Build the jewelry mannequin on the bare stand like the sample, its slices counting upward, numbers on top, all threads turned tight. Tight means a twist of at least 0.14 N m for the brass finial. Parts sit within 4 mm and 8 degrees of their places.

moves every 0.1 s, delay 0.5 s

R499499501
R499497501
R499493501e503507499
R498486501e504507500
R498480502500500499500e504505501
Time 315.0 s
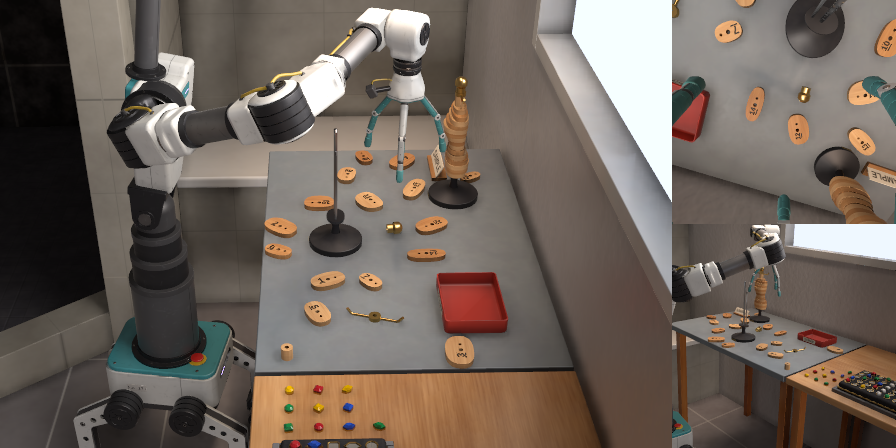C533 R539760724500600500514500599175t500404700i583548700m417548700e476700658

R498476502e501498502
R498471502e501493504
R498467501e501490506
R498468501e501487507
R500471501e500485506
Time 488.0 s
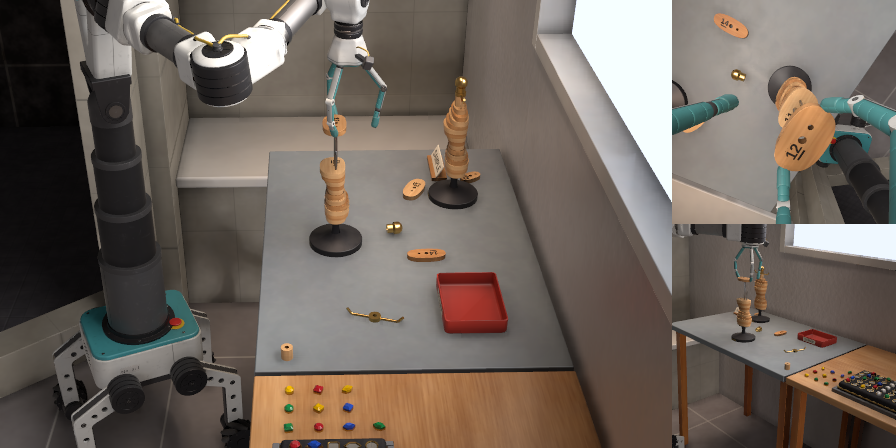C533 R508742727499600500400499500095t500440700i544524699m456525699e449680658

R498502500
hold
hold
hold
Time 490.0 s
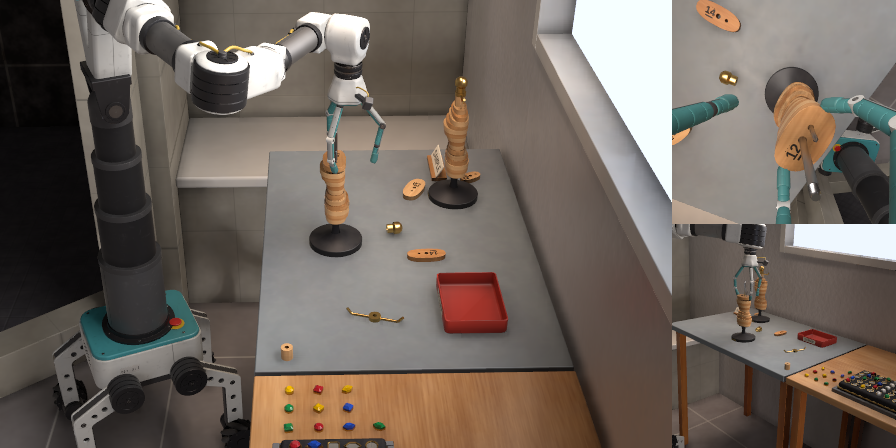C533 R508764727498600501400499499095t500440700i544524699m456525699e448684657

R499498501i499500500m501500500
R500498501t500499500i500501500m500501500
Rt500498500i500501500m500501500
R500499501t500497500i501501500m499501500
R501498501t500497500i501501500m499501500
R504495501t500495500i506504500m494504500
R509490501500502500500t500493500i510507500m490506500
R518484502500510500500t500496500
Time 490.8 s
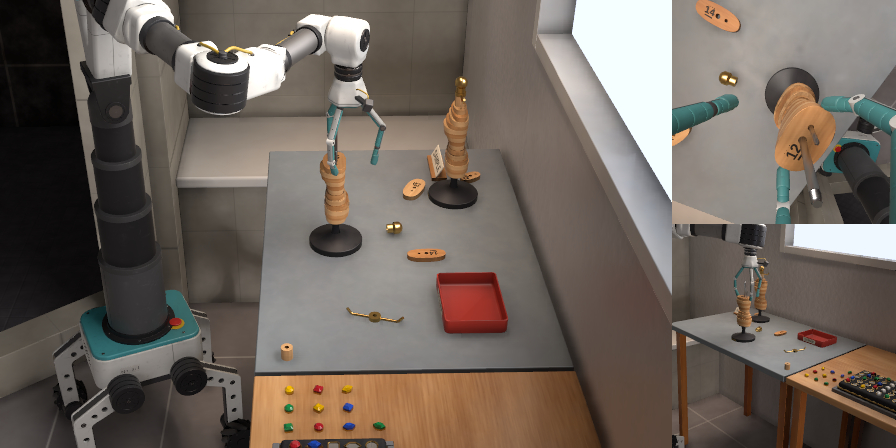C533 R508765727499600501400499499097t500440700i546524699m454525699e448684657

R526479503499519500500t500500499e514500511
R533477506499527500500t500503500e520501517
R537478510499533500500e524501521
R536482516499536500500m500501500e526506525
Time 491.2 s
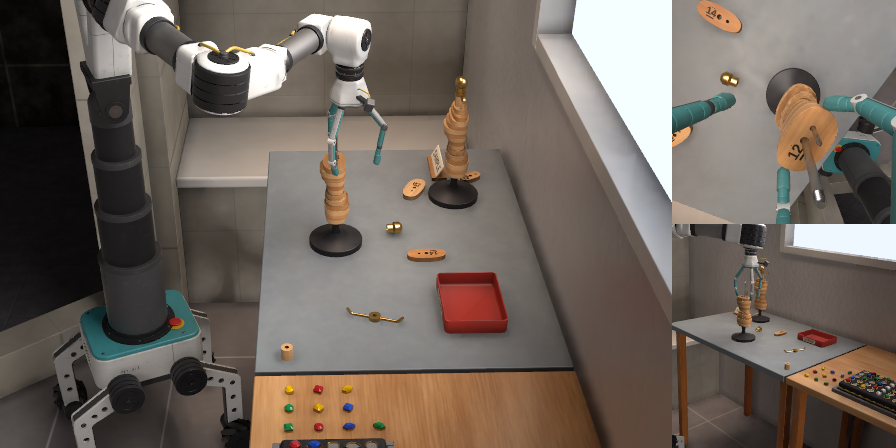C533 R509764727499600501400499499108t500434700i550528700m450529700e449684658

R533487521499537500500e526507527
R527491526499537499500e525508528
R522496530499537499500e523507528
R516500532499537499500e521507527
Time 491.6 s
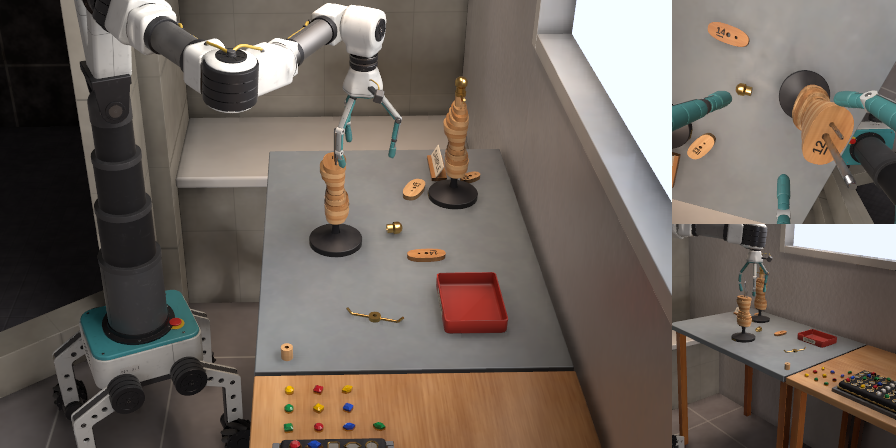C533 R517758728499600501402499518119t500433699i557532699m443532700e454685662

R513503534500538499500e519507526
R509505534500538500500
R507506533500537500500
R505508532499537500500
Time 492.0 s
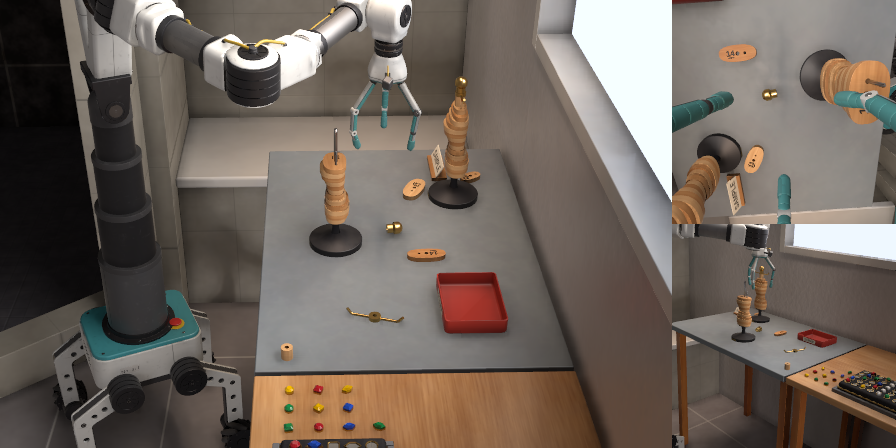C533 R530754734498600501419498558118t500434700i557532699m444533700e463687671

R504510532499537499500
R503511532499538499500
R503512531500538499500
R502513530500538500500
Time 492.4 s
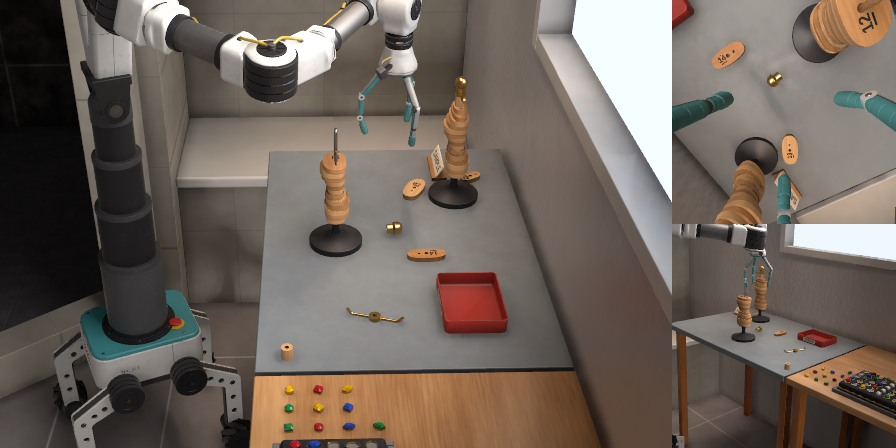C533 R536755747499600501458499591118t500434700i557532699m444533700e472690683

R502515529500537500500e508508521
R502516528500537500500
R502517527500537499500
R501519526500537499500
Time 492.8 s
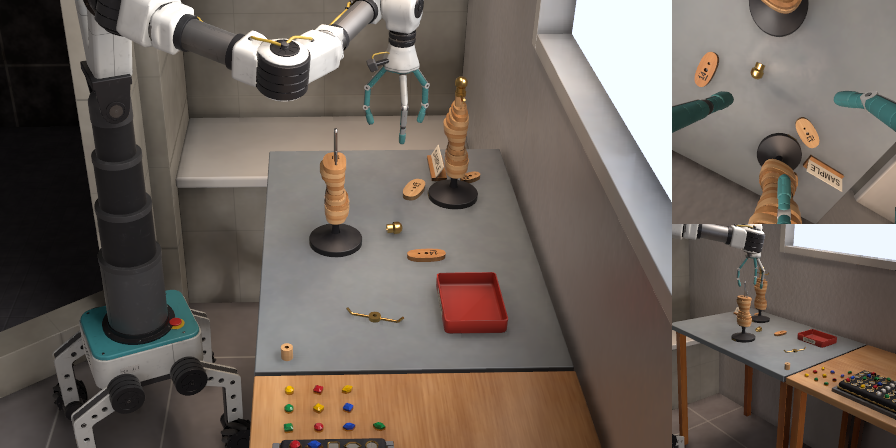C533 R538758756499600500497500600118t500434700i557532699m444533700e475692690

R502522525500538499500
R502524524500538500500
R503526523500538500500
R503527521500537500500
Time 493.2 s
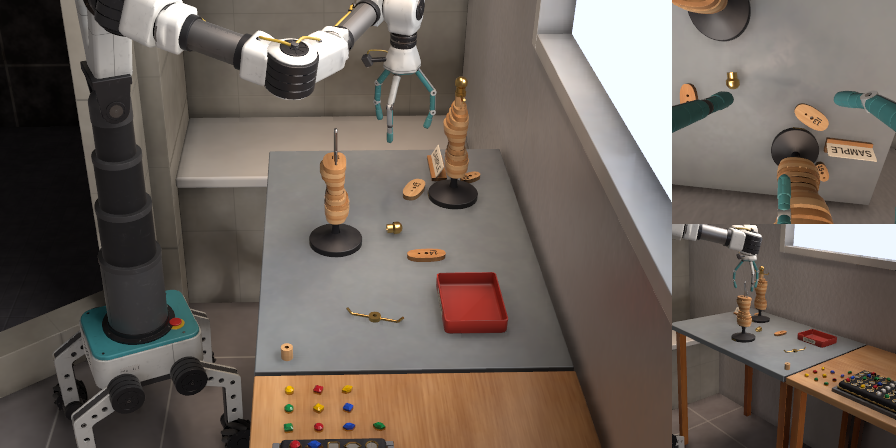C533 R540764768499600500546500589118t500434700i557532699m444533700e479697700

R503530519500537499500
R503532517500537499500
R503535516500537499500e499517521
R503538514500537499500
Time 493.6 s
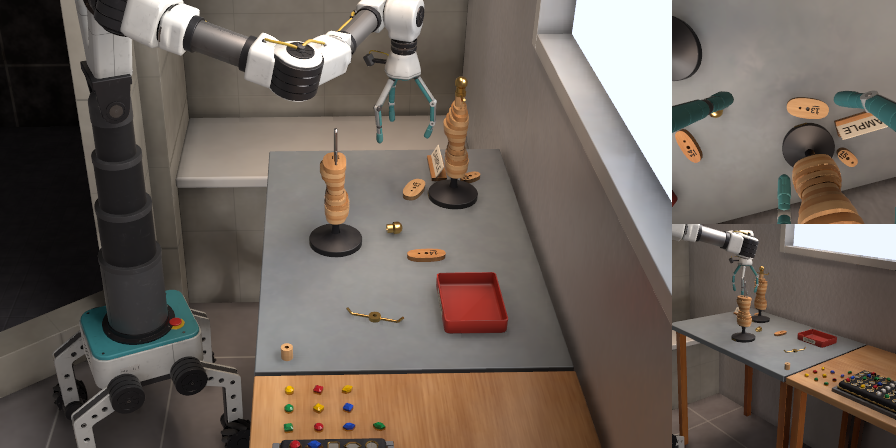C533 R541772775499600500577500563118t500434700i557532699m444533700e481701706

R503540512500537499500
R502540509500534499500
R501537506500529500500
R500529503500521500500
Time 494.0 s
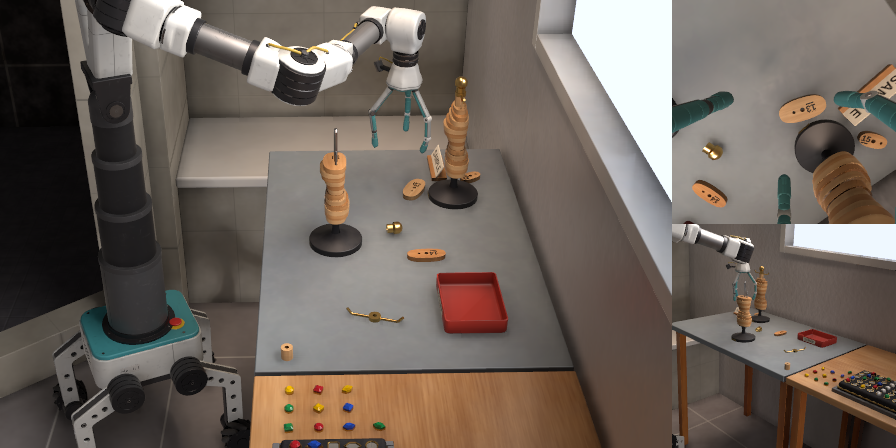C533 R542782782499600500597501523118t500434700i557532699m444533700e481707714

R499521502500514499500
R499510501500508499500
R498504500
hold
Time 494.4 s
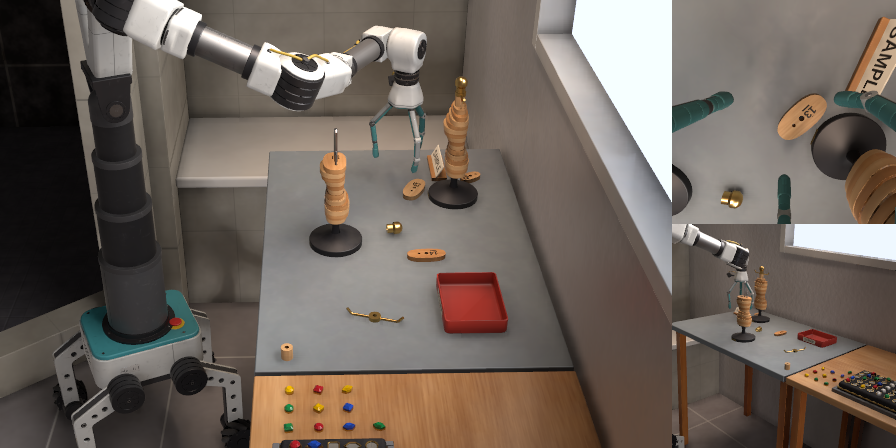C533 R544797787499600500598501479118t500434700i557532699m444533700e480714721

hold
hold
R499503501
R500509501
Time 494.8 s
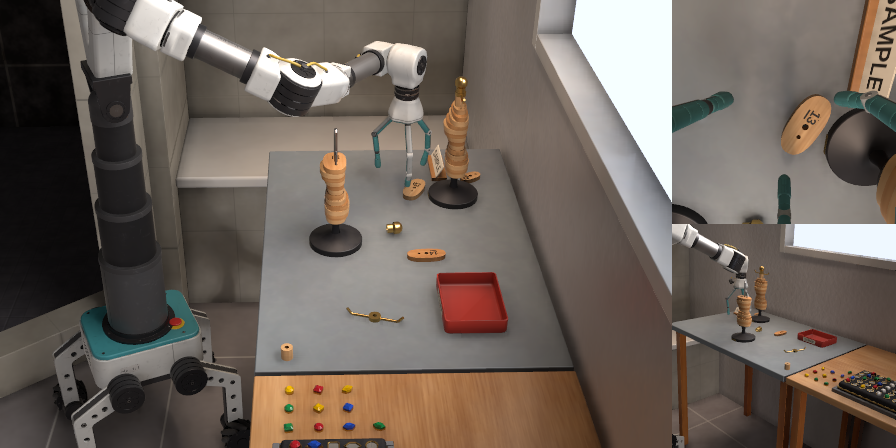C533 R544806787500600500591500458118t500434700i557532699m444533700e478719724

R501518501
R501523501
R500522501
R499517501
R499509500
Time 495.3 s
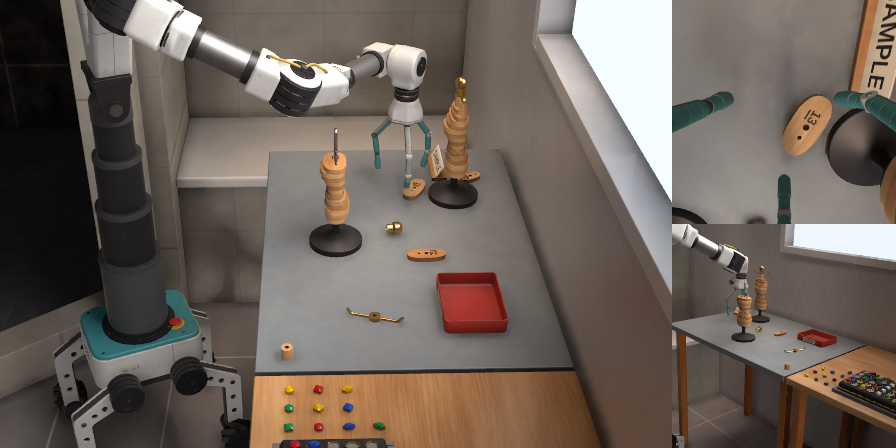C533 R544806787500600500591500458118t500434700i557532699m444533700e478719724

hold
hold
hold
Ri490495500m510494500
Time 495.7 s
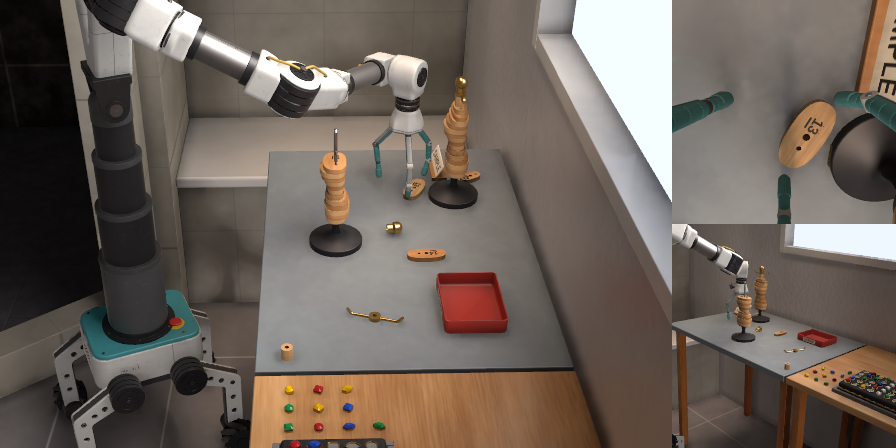C533 R545814788499600500591501458118t500434700i557532699m444533700e477721728

hold
hold
Ri492496500m507497500
Ri488495500m510496500
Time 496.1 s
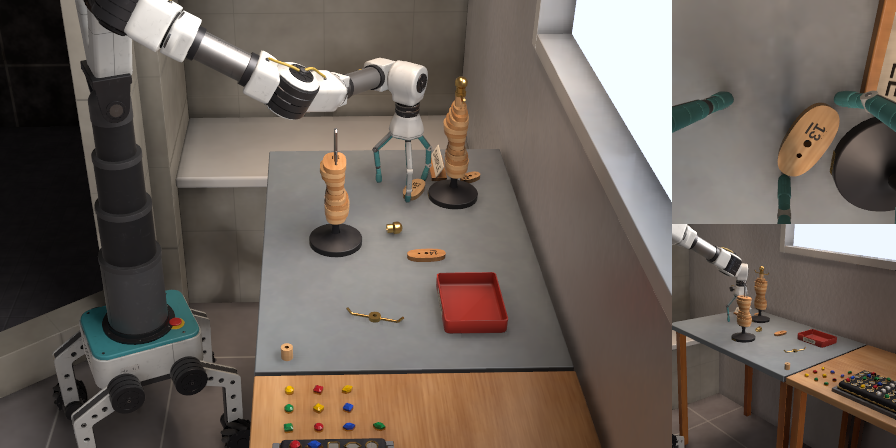C533 R545816788500600500591500458118t500434700i557532699m444533700e477723729

Ri484494500m514495499
Ri481495499m518495499
Ri479497499m521496499
Ri477498498m524498498
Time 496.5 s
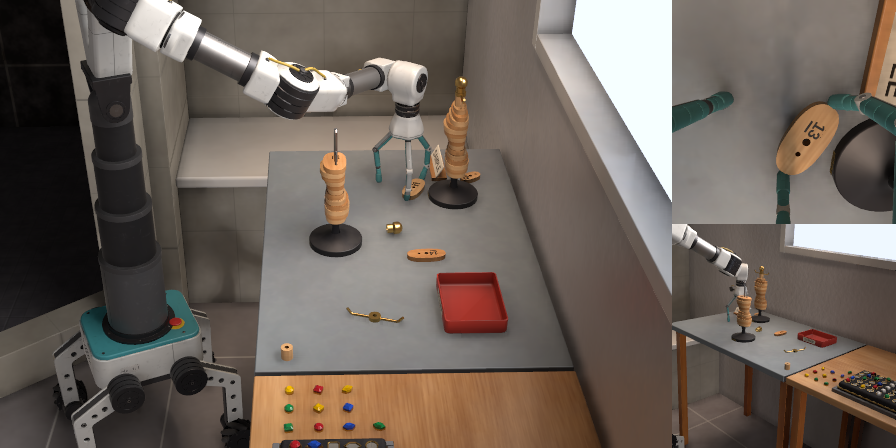C533 R545816788500600500591500458109t500434700i551528699m449528700e477723729

hold
hold
R498493499e503495497
R496485497
R492471492
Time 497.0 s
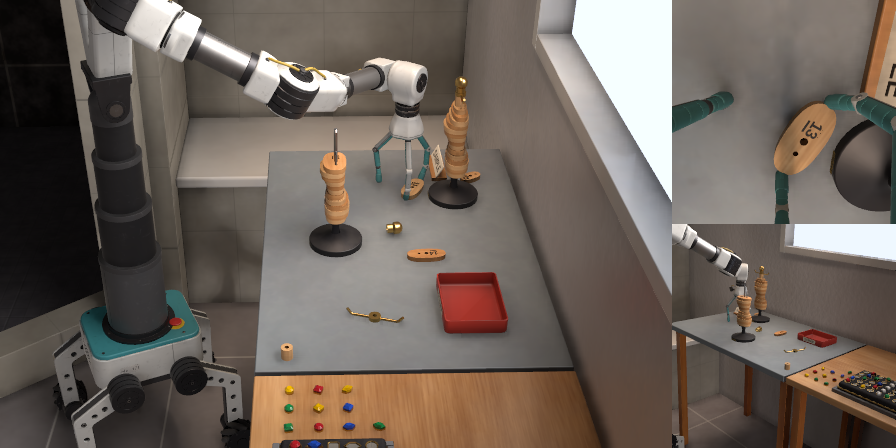C533 R545816788500600500591500458106t500434700i549526700m450527699e477722729

R486459485500499500500
R481446478500496500500
R477439473500494500500
R475436470500492501500e498474451
R473435468500491501500e496471452
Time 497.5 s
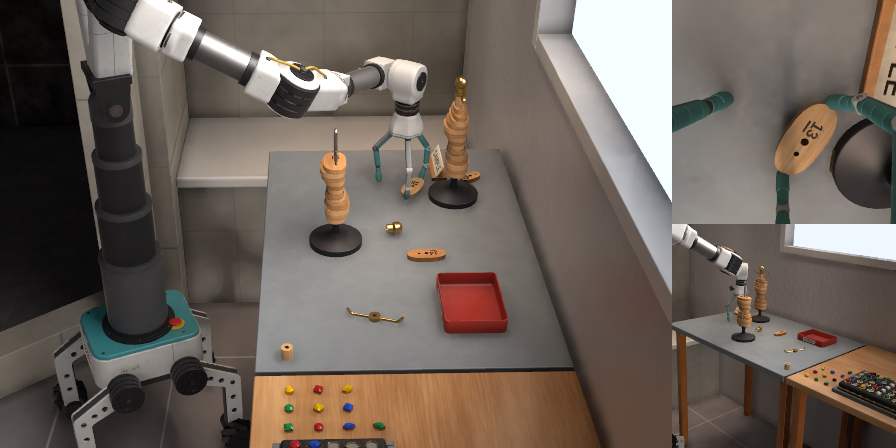C533 R545813787500600500591500458106t500434700i549526700m450527699e477721725

R472436468499490501500
R471437467499490501500
R470438466500489501500
R469439465500489501500
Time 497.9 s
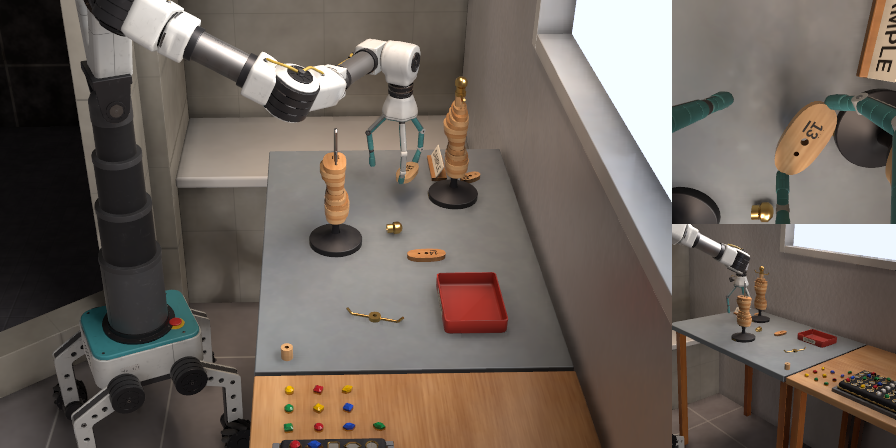C533 R540798781501600500592500461106t500434700i549526700m450527699e477716712

R467440463500489501500
R466442462500489501500
R465445460500489501500
R464449458499489502500
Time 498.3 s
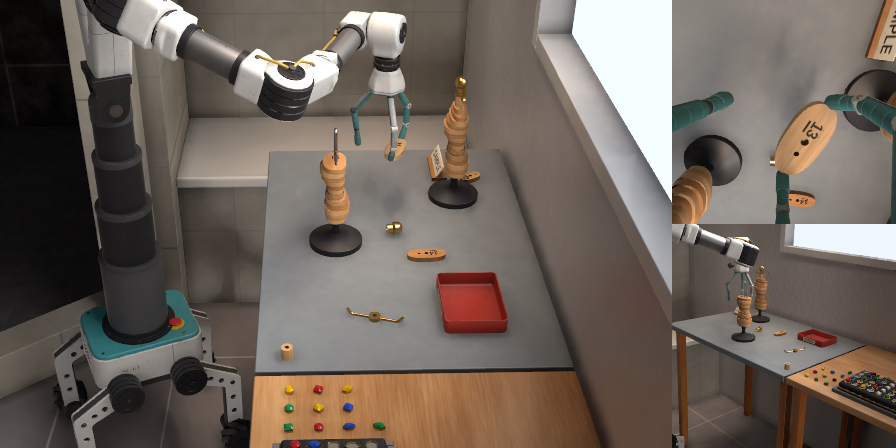C533 R529774768501600500596499473106t500434700i549526700m450527699e473704691

R462456454499490502500
R460465452500491501500
R461480453500492501500
R464493457500494501500
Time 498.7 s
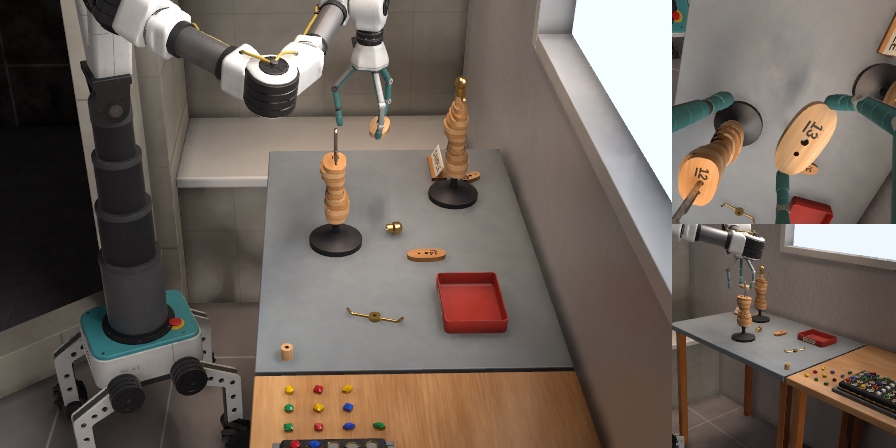C533 R520755756501600501599499485106t500434700i549526700m450527699e469697680

R472502468499496501500
R482505480500498501500
R490504491
hold
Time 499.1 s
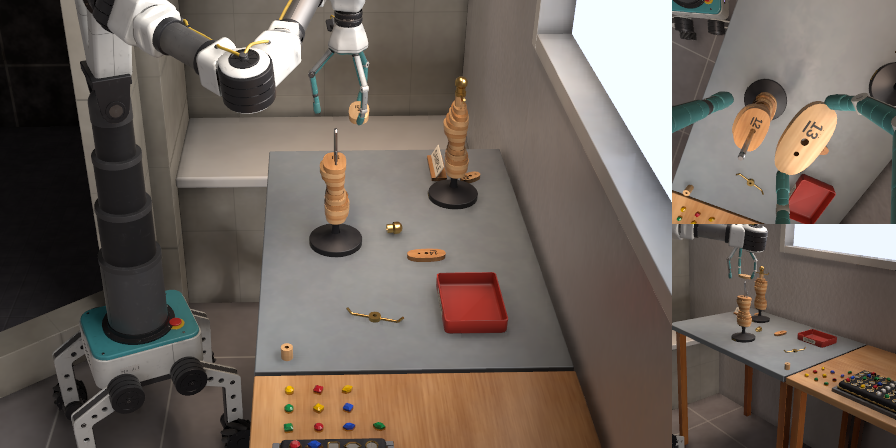C533 R507740740500600501600500498106t500434700i549526700m450527699e457687665

hold
hold
hold
R498500501
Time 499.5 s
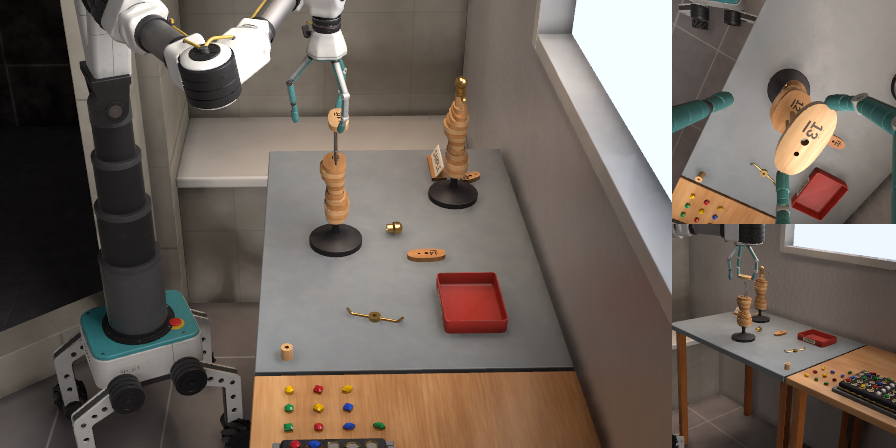C533 R497739728500600501600500504106t500434700i549526700m450527699e444679654

R498502501
R498503501
R498504501
R498504500
R498504500
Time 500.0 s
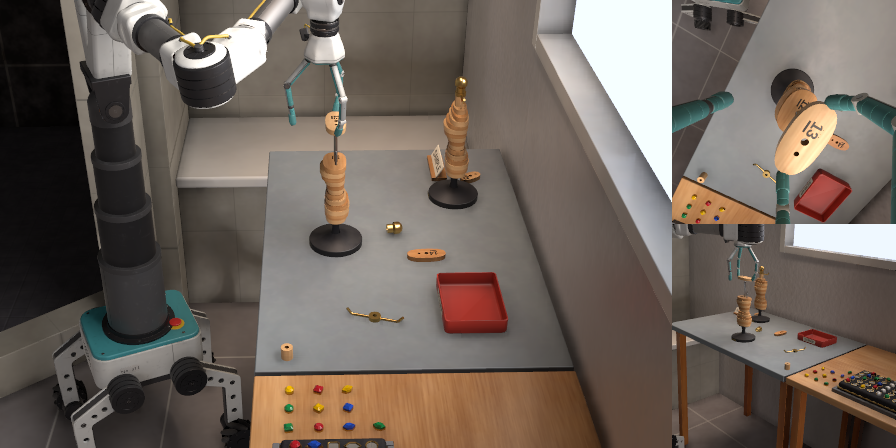C533 R496740727499600501600501504106t500434700i549526700m450527699e442678653

R498504500
R499505501
R499505501
R499504501
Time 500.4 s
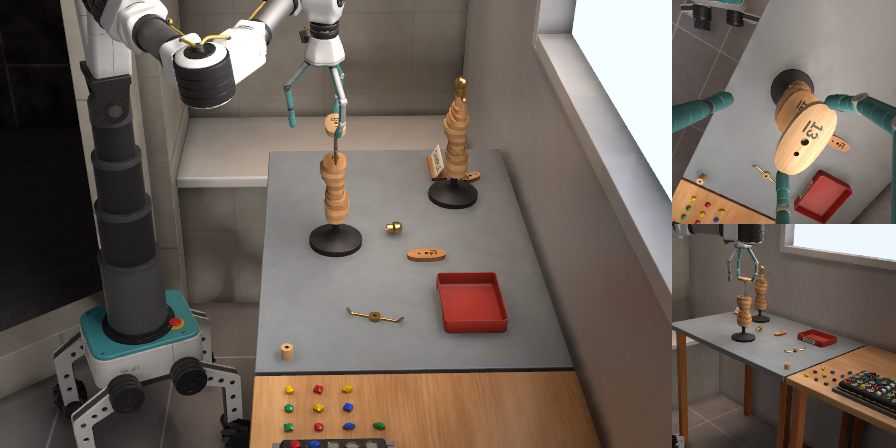C533 R496742727499600501600501504106t500434700i549526700m450527699e442679653

R498502501
hold
hold
hold
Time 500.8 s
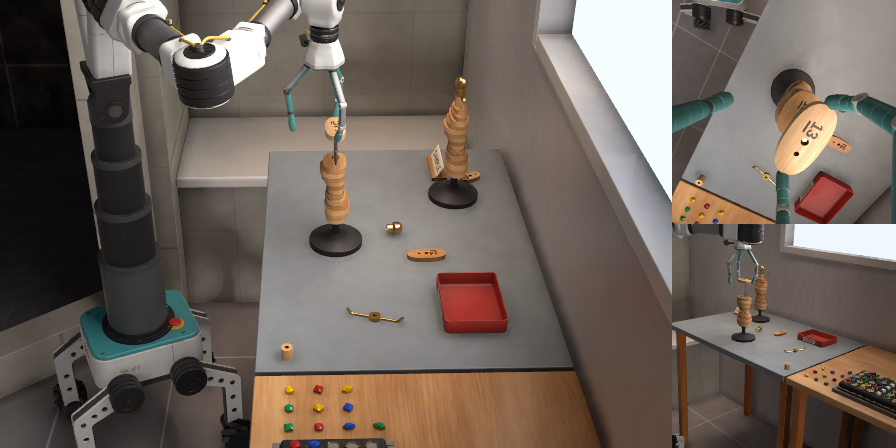C533 R496744727499600501600501504106t500434700i549526700m450527699e442679653

R499504501
R499511501
R498520501
R498525501
R498528500
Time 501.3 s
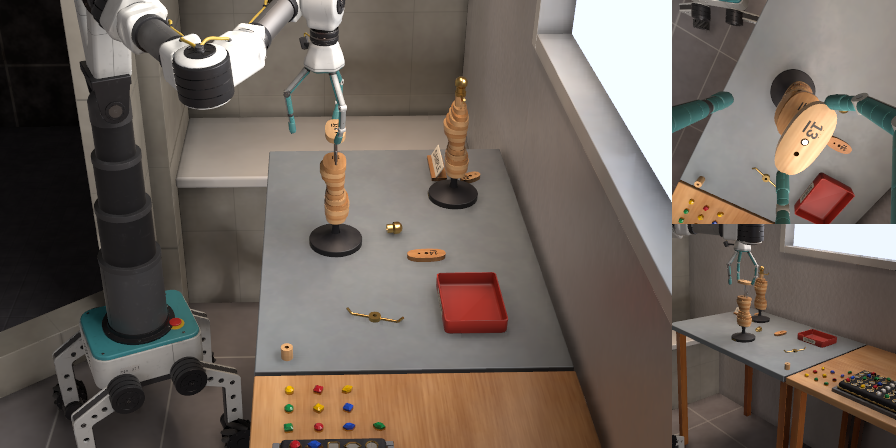C533 R495745727499600501600501504106t500434700i549526700m450527699e442679653

R498528500
R499524501
R499518501
R499510501
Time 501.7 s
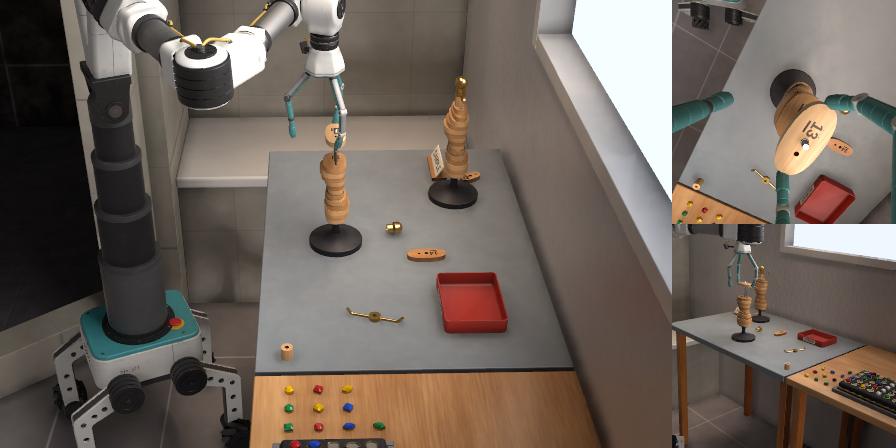C533 R496750727499600501600501504106t500434700i549526700m450527699e442680653

R498504501
hold
hold
hold
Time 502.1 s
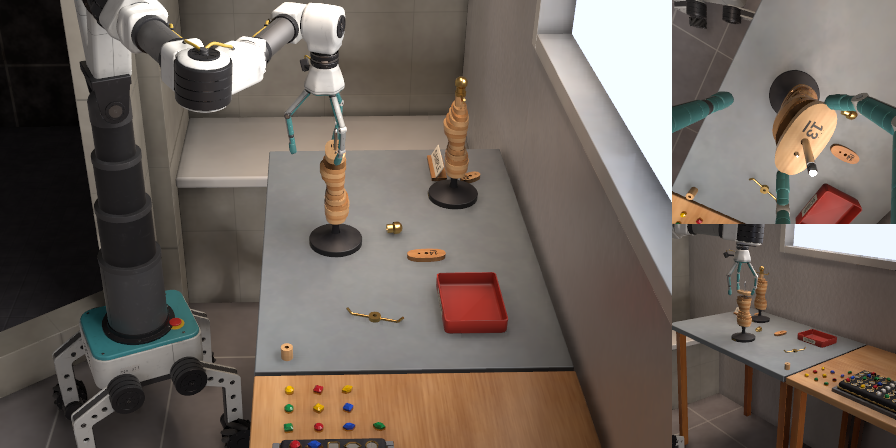C533 R495759727499600501600501504106t500434700i549526700m450527699e442681653

Ri498501500m503500500
Ri499500500m501500500
R497499500t500499500i500500501m500501500
Rt500498500i499500500m499501500
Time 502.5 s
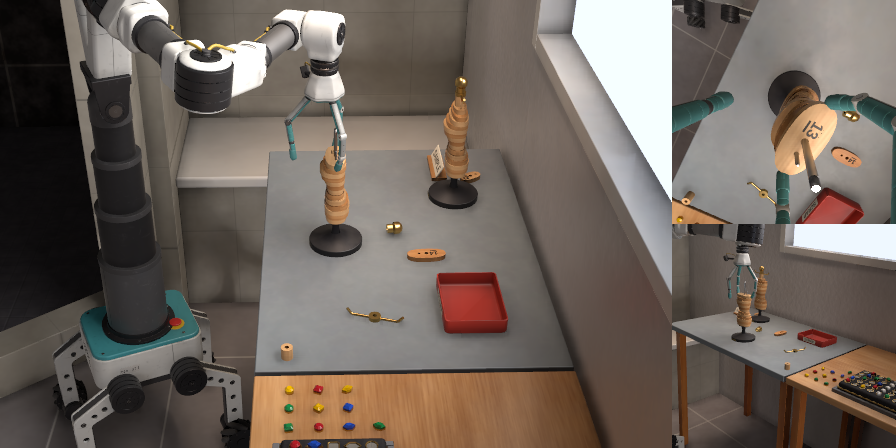C533 R495762727499600501600501504106t500434700i549526700m450527699e442681653

R496499501t500497500i500501500m499501500
R496497501t500497500i501501500m498501500
R495493500t500497500i503502500m498501500
R494486500500501500500t500499500i502501500
R498475499500505500500t500502500i505504500m495504500
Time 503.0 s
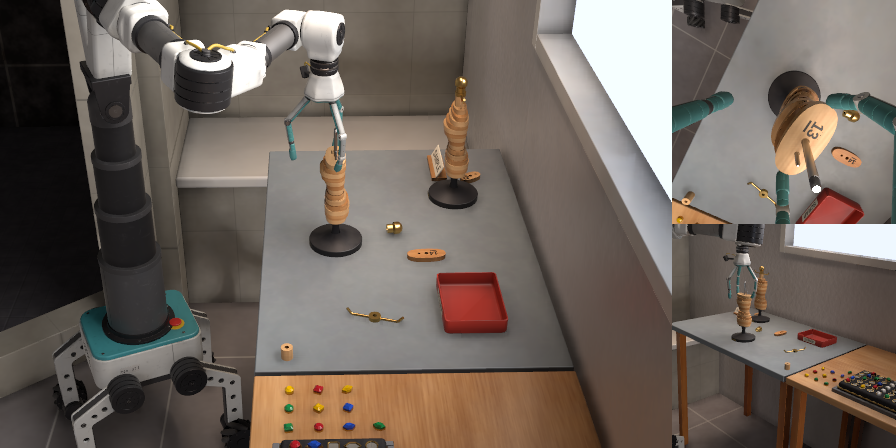C533 R495762727499600501600501504109t500434700i551527700m449528699e442681653

R506465500500509500500t500504500m496504500
R521460502500514500500i503503500
R534463506499518500500
R545475511499522500500i501501499e532515523
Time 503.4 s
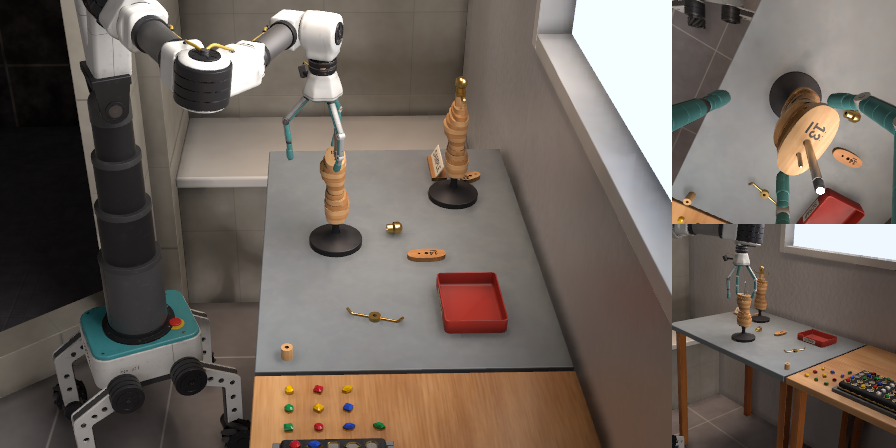C533 R494761727499600501600501504115t500430700i553529700m446529699e441680652

R552489514499525500500e536516528
R556507513499529500500
R557522509499532500500
R554537502499534499500
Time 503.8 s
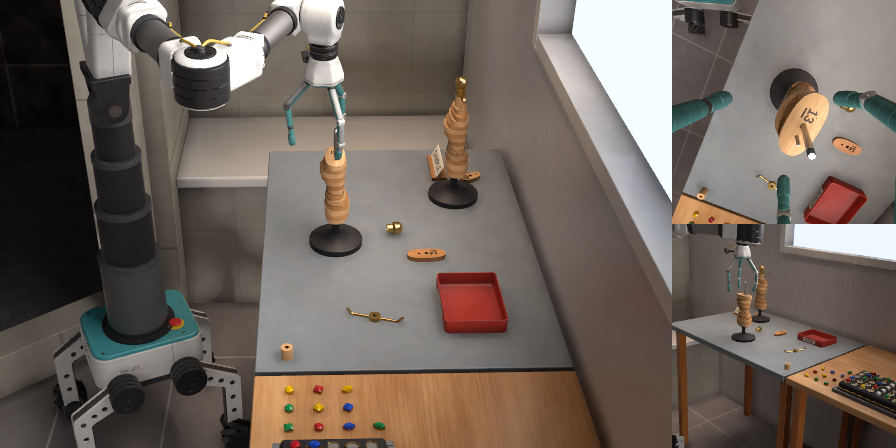C533 R497751726499600501600501494119t500433700i557532700m443533699e442680653

R550547496499535499500
R545554490499536498500
R541558486499537498500
R537561483499536498500
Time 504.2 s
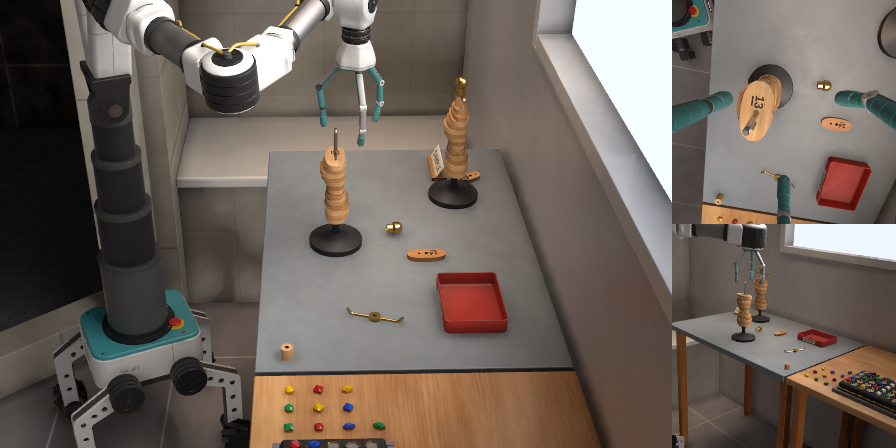C533 R514746730499600501594502465120t500434700i558533699m442533699e454686662

R534562482500535498500e510522519
R531563482500532498500
R528563482499530498500
R522559484499525498500
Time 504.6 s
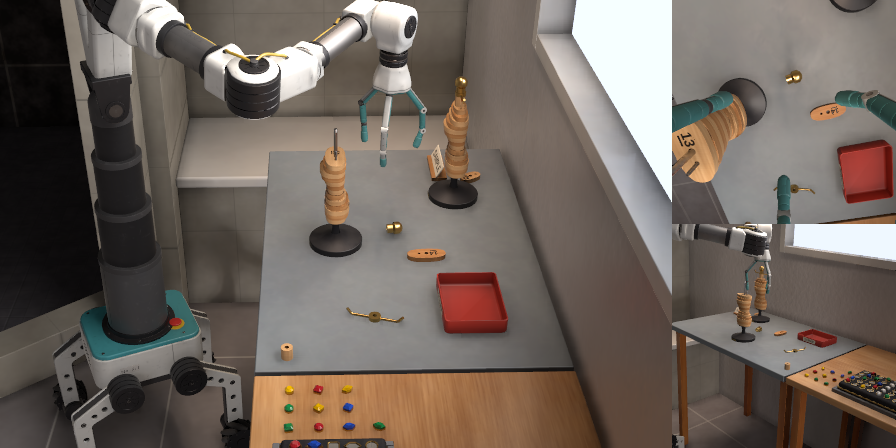C533 R535763729498600500567502426120t500434700i558533699m442533699e464696673

R517552488499520498500
R509539492499513498500
R504526496500508499500
R500513498
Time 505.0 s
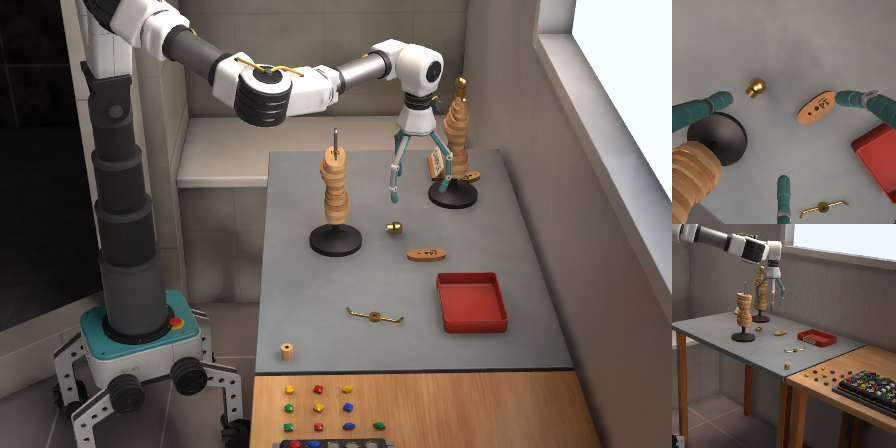C533 R546783724498600501535501406120t500434700i558533699m442533699e466702679

hold
hold
hold
R498503501t500502500i497499500m503499500
